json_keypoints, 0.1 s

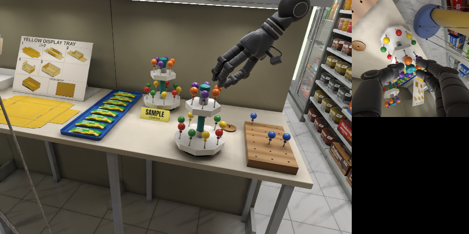R 267 -724 239, 19 53 -83, -48 79 39, 28, tips 0 -26 177, 15 24 178, -15 25 178. Base. Camera -384 -432 464, 87 -19 -46, -19 -98 5
{"arm": {"points": [243.8, -787.6, 337.7, 278.3, -743.0, 229.1, 255.5, -705.2, 248.0], "thumb": [0.0, -26.1, 176.6], "index": [15.2, 24.4, 177.7], "middle": [-15.2, 24.5, 178.1]}, "base": [0.0, 0.0, 0.000]}

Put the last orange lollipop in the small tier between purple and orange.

{"arm": {"points": [239.4, -801.3, 366.6, 273.6, -756.1, 258.1, 250.8, -718.6, 277.1], "thumb": [0.0, -26.0, 176.7], "index": [15.2, 24.2, 177.6], "middle": [-15.2, 24.2, 177.7]}}
